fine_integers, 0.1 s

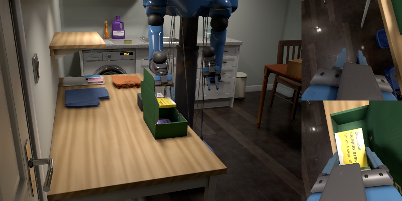R 721 -36 131, 45 21 -87, 44 -90 1, 83. L 454 209 133, 54 20 -82, 14 -98 -14, 35. Base. Camera 2074 179 626, -92 -19 -34, -21 98 1
72077,-3642,13077,-28615,-6665,-7559,8262,45406,20902,13282,-28352,-1323,-8514,3541,0,0,0

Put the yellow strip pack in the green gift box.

75383,-3190,12357,-28780,-6691,-7053,8090,45384,20889,13294,-28358,-1322,-8515,3541,-5,-10,-2
